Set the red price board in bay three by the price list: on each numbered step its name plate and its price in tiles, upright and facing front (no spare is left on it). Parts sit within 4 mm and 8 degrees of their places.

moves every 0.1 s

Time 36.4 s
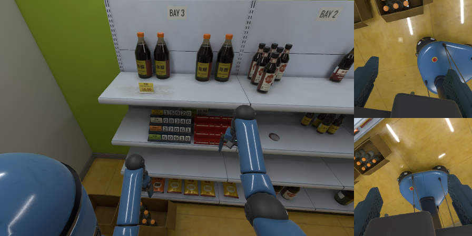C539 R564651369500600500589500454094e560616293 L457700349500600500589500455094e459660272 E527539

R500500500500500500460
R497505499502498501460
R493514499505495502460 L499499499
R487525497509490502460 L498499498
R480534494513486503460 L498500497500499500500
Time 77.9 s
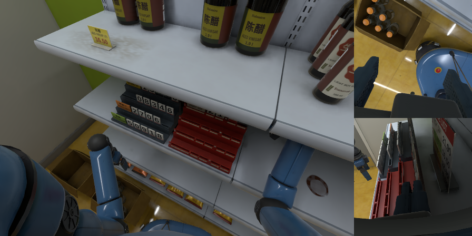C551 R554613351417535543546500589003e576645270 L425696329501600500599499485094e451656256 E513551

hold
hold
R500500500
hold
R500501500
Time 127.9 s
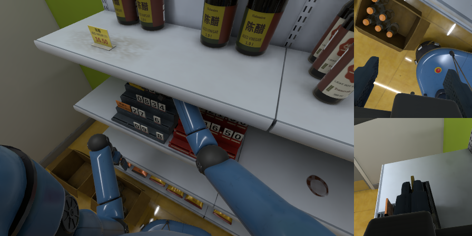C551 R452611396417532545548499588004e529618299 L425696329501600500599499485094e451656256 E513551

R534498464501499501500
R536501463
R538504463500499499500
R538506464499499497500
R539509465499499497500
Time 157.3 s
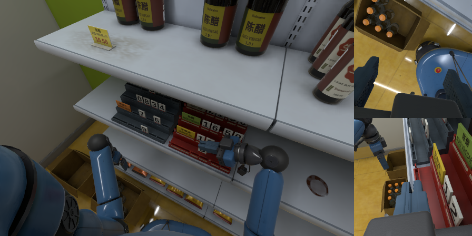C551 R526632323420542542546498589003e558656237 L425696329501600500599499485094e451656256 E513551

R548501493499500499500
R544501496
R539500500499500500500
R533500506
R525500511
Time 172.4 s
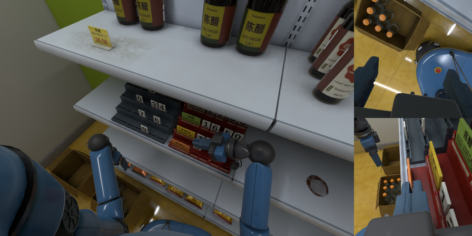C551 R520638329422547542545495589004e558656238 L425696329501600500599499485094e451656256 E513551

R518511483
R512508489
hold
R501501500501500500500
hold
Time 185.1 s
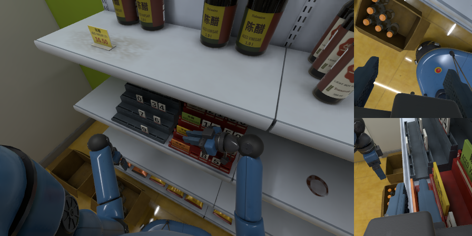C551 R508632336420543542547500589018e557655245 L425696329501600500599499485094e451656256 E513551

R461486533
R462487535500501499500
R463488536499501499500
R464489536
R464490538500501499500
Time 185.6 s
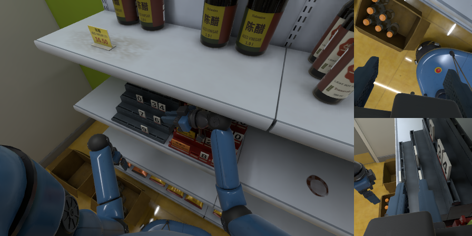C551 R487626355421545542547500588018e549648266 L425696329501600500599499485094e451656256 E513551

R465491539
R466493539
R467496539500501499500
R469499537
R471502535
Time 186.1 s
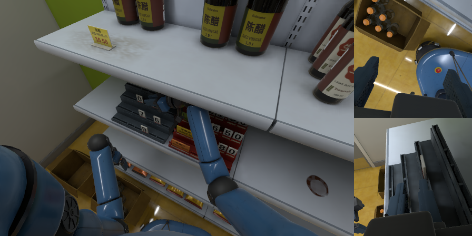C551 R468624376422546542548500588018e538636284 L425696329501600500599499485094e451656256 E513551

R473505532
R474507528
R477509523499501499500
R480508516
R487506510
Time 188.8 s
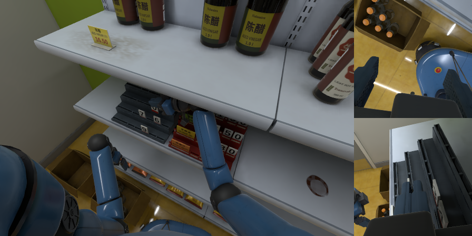C551 R476621366422544543548500588003e542641278 L425696329501600500599499485094e451656256 E513551

R539507465500499501500
R540508466
R541509467500499500500
R542510469
R543510471
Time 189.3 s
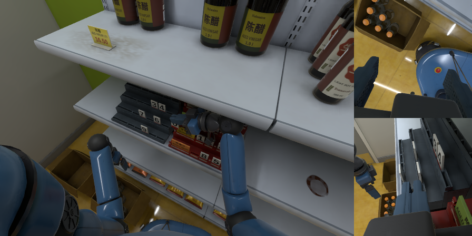C551 R499625348421544543548500588003e553651261 L425696329501600500599499485094e451656256 E513551

R544511473499499499500
R544512474
R544512474499499499500
R545513474
R544514474499499499500
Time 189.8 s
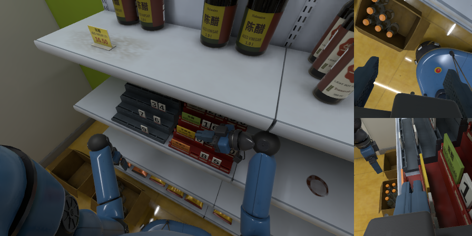C551 R523631333421545542547500588003e560654247 L425696329501600500599499485094e451656256 E513551

R543514474499499498500
R540514475
R535513476
R529512478
R522511480
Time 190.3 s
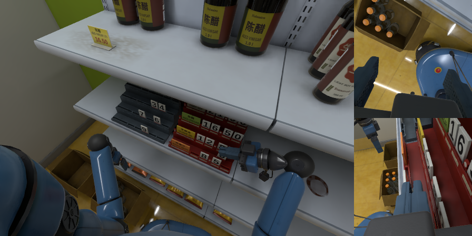C551 R543638320422546541546500589003e560656236 L425696329501600500599499485094e451656256 E513551

R512509483
R503506487
R499504493
hold
R500500500
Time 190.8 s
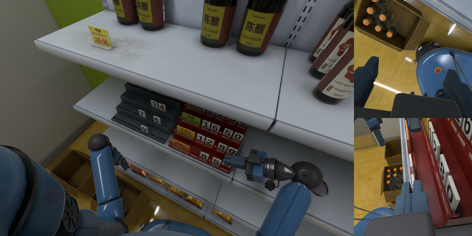C551 R546641314422547541546500589003e558656232 L425696329501600500599499485094e451656256 E513551

hold
R501501500
R501505499
R500509499
R500510500
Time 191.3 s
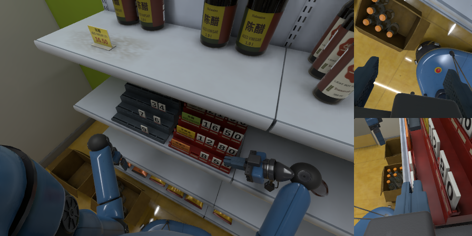C551 R547644314421547541546500589003e557656231 L425696329501600500599499485094e451656256 E513551

R500509500
R500505500
hold
hold
R500500500500500500515
hold
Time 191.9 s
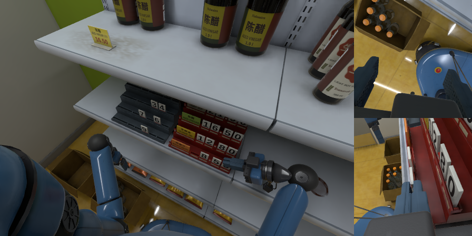C551 R547646314422547541546500589003e556656230 L425696329501600500599499485094e451656256 E513551

hold
hold
R500500500
hold
R499497500
R497491500
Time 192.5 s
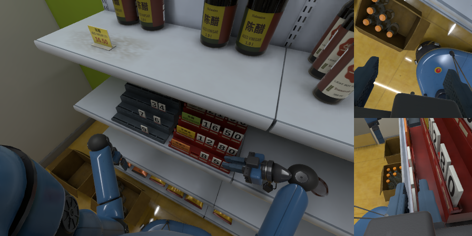C551 R546646314421547541546500589018e556656230 L425696329501600500599499485094e451656256 E513551

R494488499
R491490495
R488494490
R485500486
R482505482500499500526
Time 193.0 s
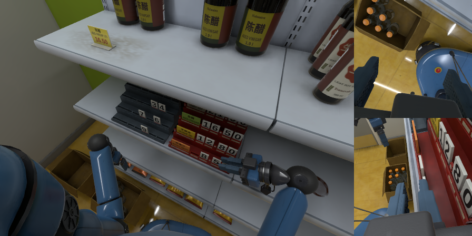C551 R541642310422547541546500589018e554656226 L425696329501600500599499485094e451656256 E513551

R480509480
R480512479
R479514478
R481515479
R482515480
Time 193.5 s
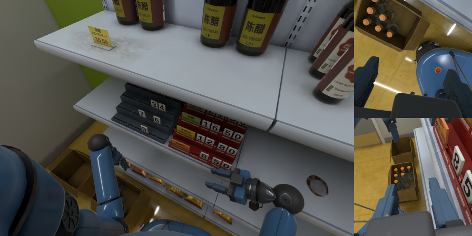C551 R530649299421547540545500589044e547652207 L425696329501600500599499485094e451656256 E513551

R485513483
R488511486
R492507491
R497503496
hold
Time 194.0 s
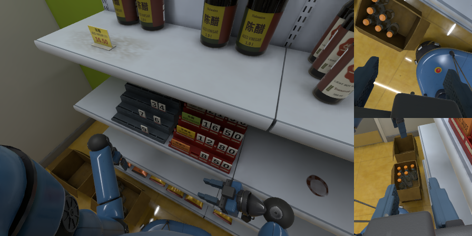C551 R524654292421547540545500589044e545648196 L425696329501600500599499485094e451656256 E513551

hold
hold
hold
hold
hold
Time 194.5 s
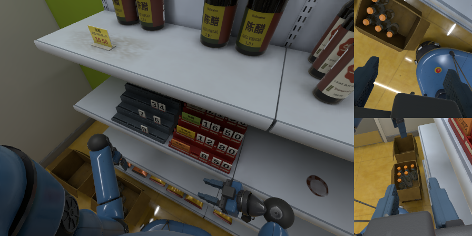C551 R524654292421547540545500589044e545648196 L425696329501600500599499485094e451656256 E513551

hold
hold
hold
hold
hold
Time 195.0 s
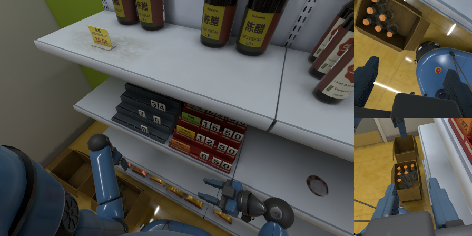C551 R524654292421547540545500589044e545648196 L425696329501600500599499485094e451656256 E513551

done
